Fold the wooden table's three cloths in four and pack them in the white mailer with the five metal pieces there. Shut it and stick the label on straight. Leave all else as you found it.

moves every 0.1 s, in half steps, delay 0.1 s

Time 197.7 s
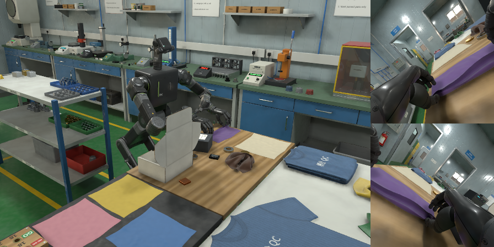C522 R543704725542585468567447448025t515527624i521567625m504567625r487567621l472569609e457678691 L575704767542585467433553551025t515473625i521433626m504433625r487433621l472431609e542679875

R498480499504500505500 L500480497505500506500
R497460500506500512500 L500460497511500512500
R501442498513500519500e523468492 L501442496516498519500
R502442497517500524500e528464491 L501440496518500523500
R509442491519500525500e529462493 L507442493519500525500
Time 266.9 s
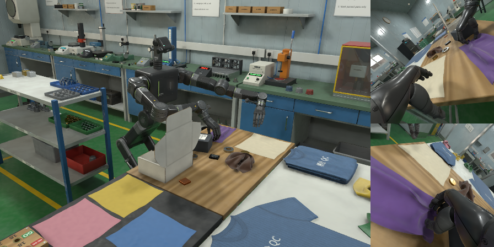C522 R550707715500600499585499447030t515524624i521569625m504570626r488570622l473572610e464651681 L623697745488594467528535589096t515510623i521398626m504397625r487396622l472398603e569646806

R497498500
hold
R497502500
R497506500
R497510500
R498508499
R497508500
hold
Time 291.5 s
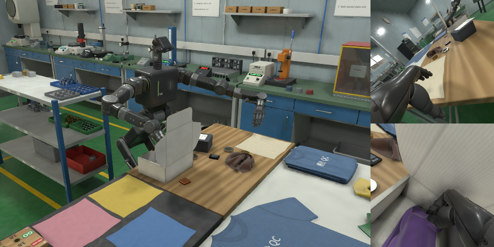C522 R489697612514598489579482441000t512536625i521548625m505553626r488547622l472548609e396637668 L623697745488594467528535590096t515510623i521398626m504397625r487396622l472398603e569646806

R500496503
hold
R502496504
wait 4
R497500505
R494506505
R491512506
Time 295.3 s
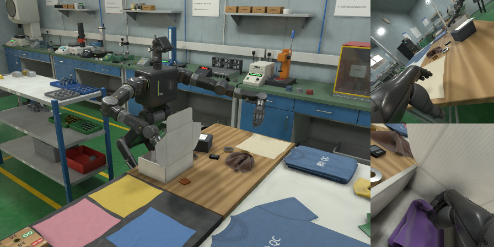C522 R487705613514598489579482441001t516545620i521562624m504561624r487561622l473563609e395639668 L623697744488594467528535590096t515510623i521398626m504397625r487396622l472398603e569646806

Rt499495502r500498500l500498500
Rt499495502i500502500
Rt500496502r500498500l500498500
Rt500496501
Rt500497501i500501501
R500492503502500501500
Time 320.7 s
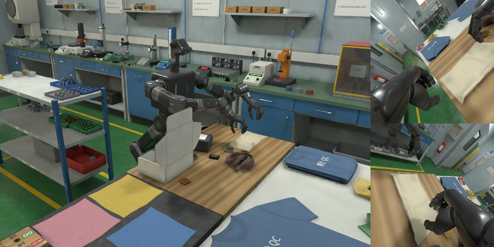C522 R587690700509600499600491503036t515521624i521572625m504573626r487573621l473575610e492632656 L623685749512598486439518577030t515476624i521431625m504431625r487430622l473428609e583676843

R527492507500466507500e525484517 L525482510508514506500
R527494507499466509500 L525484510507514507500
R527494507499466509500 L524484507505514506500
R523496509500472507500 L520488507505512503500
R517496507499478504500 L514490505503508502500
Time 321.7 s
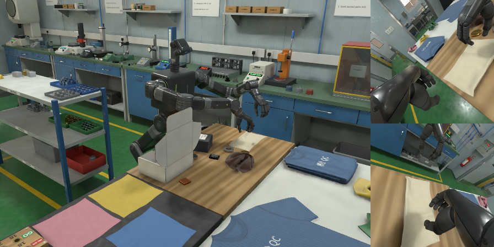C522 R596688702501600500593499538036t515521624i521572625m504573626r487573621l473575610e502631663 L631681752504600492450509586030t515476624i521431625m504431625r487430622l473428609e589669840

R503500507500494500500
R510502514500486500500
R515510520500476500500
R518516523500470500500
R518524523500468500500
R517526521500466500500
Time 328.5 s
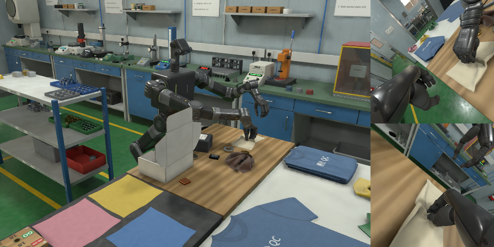C522 R605707712500600500559500581000t514540625i523551626m504551625r487547622l472548609e517650683 L631681752504600492450509586030t515476624i521431625m504431625r487430622l473428609e589669840

R495486497
R493474495502498501500i493486494
R494464498
R496460499
R496462499
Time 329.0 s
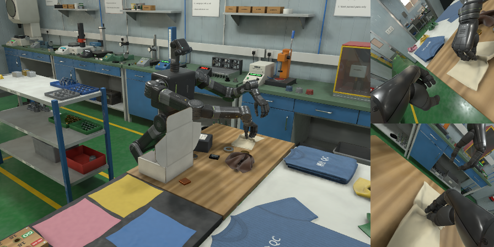C522 R604703711499600500558500581000t515540625i527549625m504551625r487547622l472548609e517648682 L631681751504600492450509586030t515476624i521431625m504431625r487430622l473428609e589669840

R494462498500502500500
R494462498
R494460498500504500500
R493460500
R490460500
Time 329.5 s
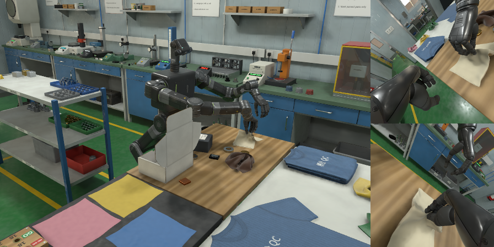C522 R604694711499600500560500580000t515540625i527549625m504551625r487547622l472548609e516644679 L631681751504600492450509586030t515476624i521431625m504431625r487430622l473428609e589669840

R490462500500502500500e494478488
R490464500e495476489
R490464500500504500500
R488464499500506500500
R487466498500508500500
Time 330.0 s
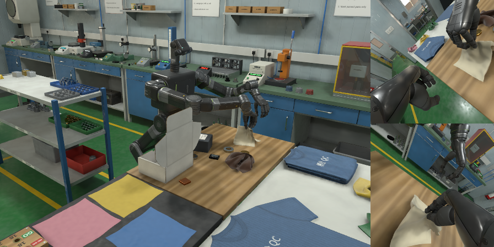C522 R602686711499600500561501579000t515540625i527548625m504551625r487547622l472548609e514639676 L631681751504600492450509586030t515476624i521431625m504431625r487430622l473428609e589669840

R484466499500510500500
R481468499500512500500
R478468497500512500500
R476468496501512498500
R473468496503512500500
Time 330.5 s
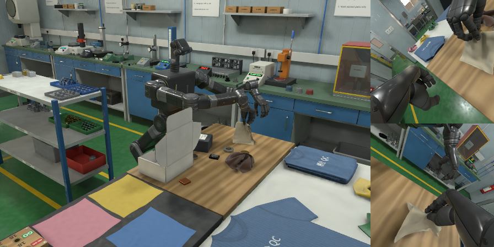C522 R598678711499600500568501573000t515540625i527548625m504551625r487547622l472548609e510634671 L631681751504600492450509586030t515476624i521431625m504431625r487430622l473428609e589669840

R472472495502512501500
R471470497500512500500
R472474495500512500500e474474477
R473478496500510500500
R481484496
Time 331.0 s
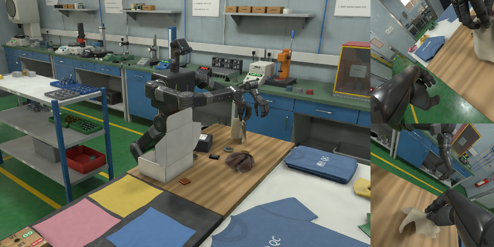C522 R592671710500600500576500565000t515540625i527548625m504551625r487547622l472548609e503628664 L631681751504600492450509586030t515476624i521431625m504431625r487430622l473428609e589669840

hold
R496496499500502500500
hold
hold
hold
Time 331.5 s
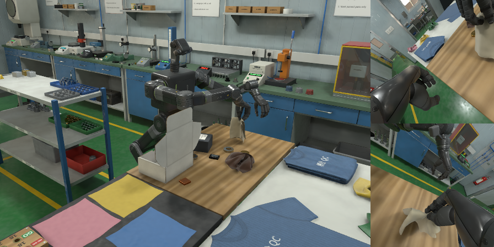C522 R591671710499600500577500564000t515540625i527548625m504551625r487547622l472548609e502628663 L631681752504600492450509586030t515476624i521431625m504431625r487430622l473428609e589669840

hold
hold
hold
hold
hold
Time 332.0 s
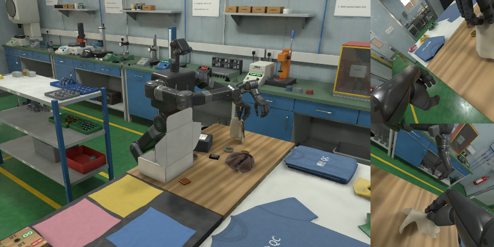C522 R591671710499600500577500564000t515540625i527548625m504551625r487547622l472548609e502628663 L631681751504600492450509586030t515476624i521431625m504431625r487430622l473428609e589669840

R477488494500506500500
R457478485500514500500
R435466474498524499500
R421462469498530499500
R414460467500532500500
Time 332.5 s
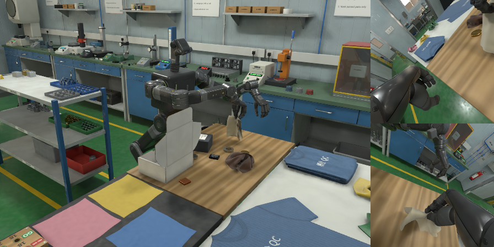C522 R583667707500600500583500555000t515540625i527548625m504551626r487547622l472548609e496625659 L631681751504600492450509586030t515476624i521431625m504431625r487430622l473428609e589669840

R415462465500532500500e415462460
R416464463500532500500
R416466463500532500500
R414472462502534501500
R414476459500532500500
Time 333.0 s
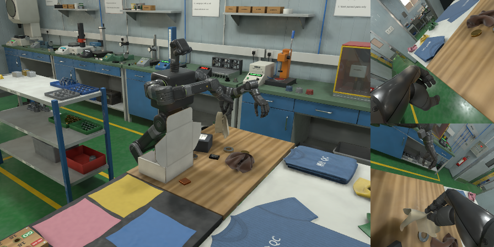C522 R563658698501600500595499531000t514540625i527548625m504551626r487547622l472548609e475617649 L631681752504600492450509586030t515476624i521431625m504431625r487430622l473428609e589669840

R413480457500530500500
R414482455499528502500e408486489
R417484454500526503500
R418484453499526502500
R417486452500526500500
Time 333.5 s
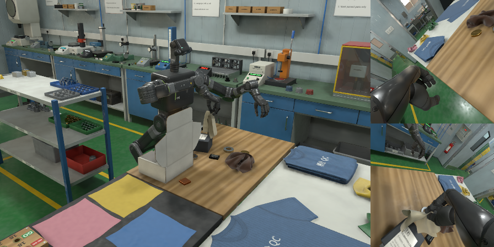C522 R542654688500600500600500507000t514540625i527548625m504551626r487547622l472548609e453614646 L631681751504600492450509586030t515476624i521431625m504431625r487430622l473428609e589669840

R417486452500526500500
R416488449502524501500
R416488449499524502500
R417492447499524502500
R418492450499526502500
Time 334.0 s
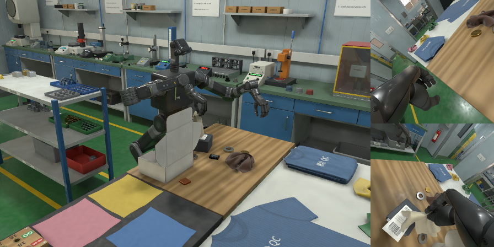C522 R523652676501600500599499486000t514540625i527548625m504551626r487547622l472548609e429618648 L631681751504600492450509586030t515476624i521431625m504431625r487430622l473428609e589669840

R418494450502526501500
R418494450500524500500
R417498447500520500500
R417498447499518502500
R417500444500516503500
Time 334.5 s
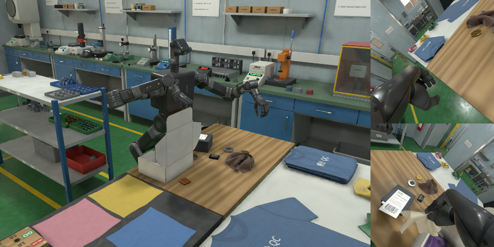C522 R503651664501600500594499467000t514540625i527548625m504551626r487547622l472548609e407625657 L631681751504600492450509586030t515476624i521431625m504431625r487430622l473428609e589669840

R418498443499516502500
R416498442500516500500
R418498443500516500500e443536553 Le499500502
R418500446502516501500
R421500449499516502500
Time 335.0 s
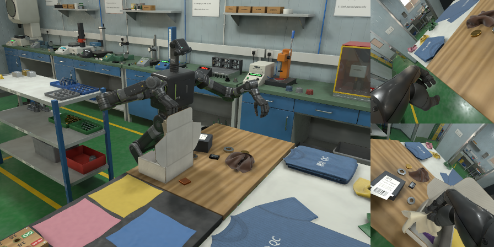C522 R483651651501600500589499455000t514540625i527548625m504551626r487547622l472548609e390632670 L631681751504600492450509586030t515476624i521431625m504431625r487430622l473428609e589669840

R420500454499516502500
R419500458499514502500
R416504466500512500500e469530551
R412514475500512500500
R417530486500510500500
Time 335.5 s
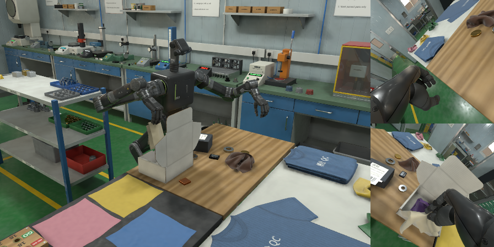C522 R463652641501600500583499445000t514540625i527548625m504551626r487547622l472548609e381639682 L631681751504600492450509586030t515476624i521431625m504431625r487430622l473428609e589669840

R427550493500508503500
R458566497e477526557
R487576498e486522541
R505574496500502500500
R509560494
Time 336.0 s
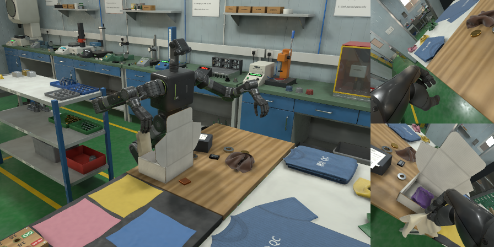C522 R451666640500600500581500441000t514540625i527548625m504551626r487547622l472548609e375647697 L630681752504600492450509586030t515476624i521431625m504431625r487430622l473428609e589669840

R507534497
R503514500
hold
hold
R503498500
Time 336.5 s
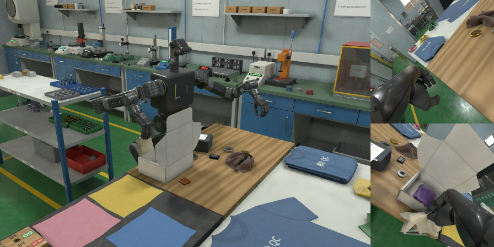C522 R451672639500600500580500440000t514540625i527548625m504551626r487547622l472548609e374647699 L630681752504600492450509586030t515476624i521431625m504431625r487430622l473428609e589669840

hold
hold
R506500499
hold
R506500499
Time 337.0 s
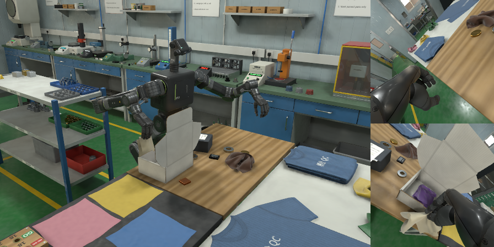C522 R452672639501600500580500440000t514540625i527548625m504551626r487547622l472548609e374647699 L630681752504600492450509586030t515476624i521431625m504431625r487430622l473428609e589669840

hold
hold
hold
hold
hold
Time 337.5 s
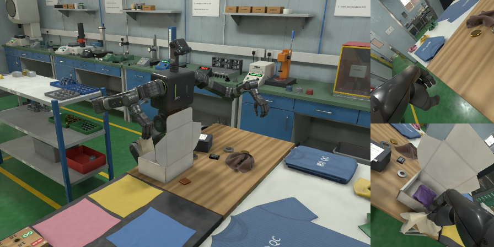C522 R452672639500600500580500440000t514540625i527548625m504551626r487547622l472548609e375647699 L630681752504600492450509586030t515476624i521431625m504431625r487430622l473428609e589669840

hold
hold
hold
hold
hold
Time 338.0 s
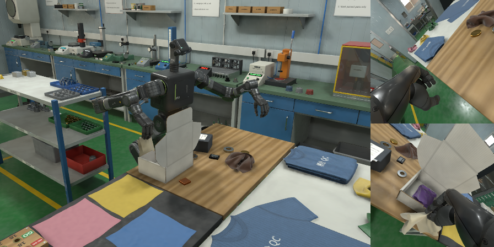C522 R452672639500600500580500440000t514540625i527548625m504551626r487547622l472548609e375647699 L630681752504600492450509586030t515476624i521431625m504431625r487430622l473428609e589669840

R510498492
R519498487
R532500478
R537500475e517490458
R539500471499500502500
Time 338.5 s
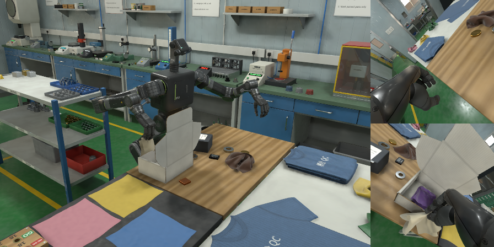C522 R456673636501600500580500440000t514540625i527548625m504551626r487547622l472548609e376645695 L630681752504600492450509586030t515476624i521431625m504431625r487430622l473428609e589669840

R539500471
R539500471
R539500471
R538502473498500499500
R538504473498500496500
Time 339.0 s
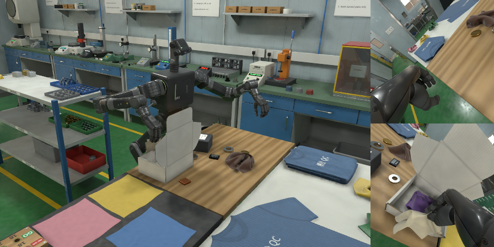C522 R465673629500600500580500440000t514540625i527548625m504551626r487547622l472548609e380641684 L631681751504600492450509586030t515476624i521431625m504431625r487430622l473428609e589669840

R538508473496500495500
R538512473
R538514473495500497500
R537514475496500495500
R536516476496500495500
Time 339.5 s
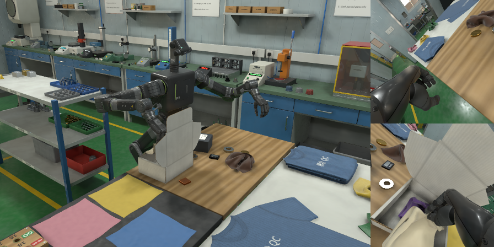C522 R474676622503600497580496440000t514540625i527548625m504551626r487547622l472548609e385637677 L631681751504600492450509586030t515476624i521431625m504431625r487430622l473428609e589669840

R535518478496500495500
R536522476495500494500
R533524477495500494500
R532528478496500492500
R528528481496500492500
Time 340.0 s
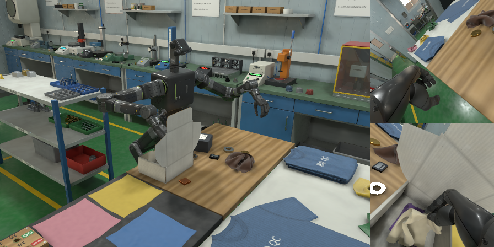C522 R482681616507600494580491441000t514540625i527548625m504551626r487547622l472548609e390635671 L631681751504600492450509586030t515476624i521431625m504431625r487430622l473428609e589669840

R524532483495500494500
R521534488495500494500
R516538491495500494500
R512540494496500495500
R508536496
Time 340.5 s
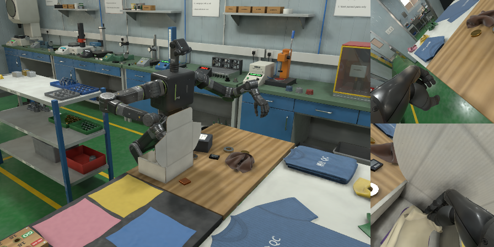C522 R487690613512599491580484441000t514540625i527548625m504551626r487547622l472548609e393633667 L631681751504600492450509586030t515476624i521431625m504431625r487430622l473428609e589669840

R504528498498500499500
R501514498498500499500
R500504500
hold
hold
hold
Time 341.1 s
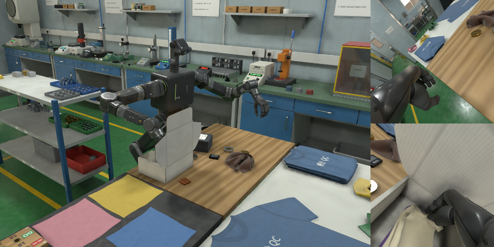C522 R488695612514599490579483442000t514541625i527548625m504551626r487547622l472548609e395633666 L631681751504600492450509586030t515476624i521431625m504431625r487430622l473428609e589669840

hold
R499498502
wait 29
R499506502
R499512502502500501500
R498518503
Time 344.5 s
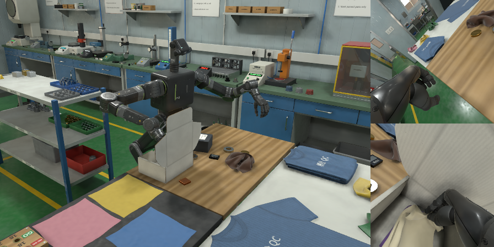C522 R488695612514599490579483442000t514541625i527548625m504551626r487547622l472548609e395633666 L631681751504600492450509586030t515476624i521431625m504431625r487430622l473428609e589669840

R499520502502502504500
R498522503504504505500
R498522503504506505500
R498520503502508504500
R499516502502508504500
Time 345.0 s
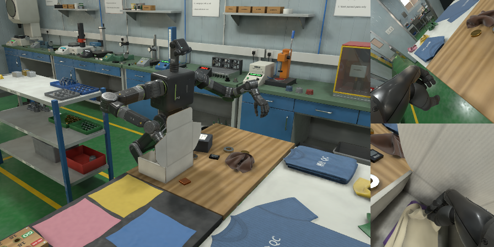C522 R487700613511599492579487440000t514541625i527548625m504552626r487547622l472548609e396632665 L631681751504600492450509586030t515476624i521431625m504431625r487430622l473428609e589669840

R500512503503508502500
R499510502502506501500
hold
hold
hold
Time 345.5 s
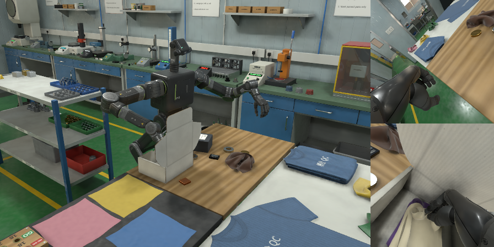C522 R487703613509599493575489435000t514541625i527548625m504552626r487546622l472548609e397632664 L631681751504600492450509586030t515476624i521431625m504431625r487430622l473428609e589669840

Ri493488495l500501500
Rt503519492i494493497m500497497r500505500l499504501
R499500502t502502498i495504500m500506499r500511500l499511501
Rt502490499i495515500m500512499r500513500l500514501
Rt503488500i497515500m500512500r500514501l501514500
Rt503487500i498516499m500510501r500510500l502507499
Rt501493501i498512498m500503501l501504499
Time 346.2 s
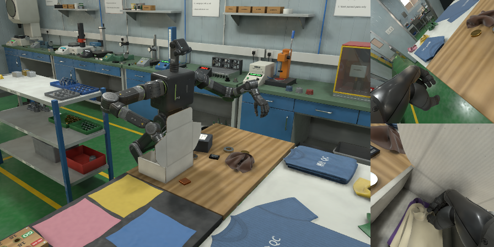C522 R486703613509599493575489435010t515534624i521558626m504562625r487559622l472562610e397632664 L631681751504600492450509586030t515476624i521431625m504431625r487430622l473428609e589669840

Rt500499500i499505499l500502500
Ri500499500
Ri501496501
R499498502t500504500i501503501m500499500r500498500l500498500
Rt501513497i500499500m500496499r500497500l500497500
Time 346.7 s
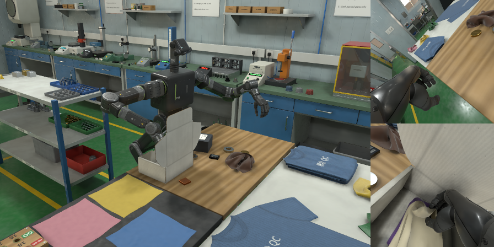C522 R486703613509599493575489435022t515529624i520566625m504565626r487565621l472567609e397632664 L631681751504600492450509586030t515476624i521431625m504431625r487430622l473428609e589669840

R498500503t502522494i500494498m500493498
Rr500498500l500498500
Rt500507498i500496499r500498500l500498500
Rt499498501i500499500m500498500r500497500l500497500
Rt499494502i500501500m500499500r500497500
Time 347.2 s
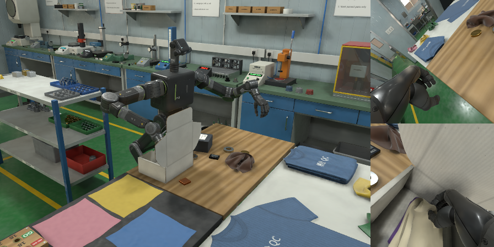C522 R486703613509599493575489435000t517547620i521563624m504559624r487562621l472563609e397632664 L631681751504600492450509586030t515476624i521431625m504431625r487430622l473428609e589669840

Rt499493503i500501501
Ri500502501l500499500
R500496500t499495502i500502501m500501501r500499500
R500486500502498501500i500501500m500500501r500498500l500499500
R500474500500496503500l500499500
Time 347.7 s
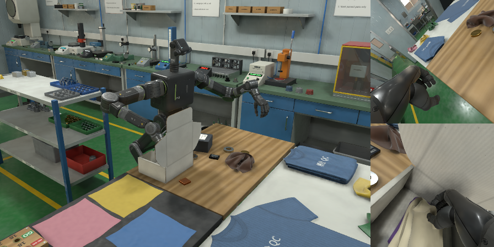C522 R486703613509599493575489435008t515539623i521565625m504559625r487559621l472561609e397632664 L631681751504600492450509586030t515476624i521431625m504431625r487430622l473428609e589669840

R499460502500492503500
R498452503502490504500t500499500
R497446505503492502500t500492501i500499501m500506500r500508500l501507500
R495446507505494503500e493506510
R495464507i500499500e495506507
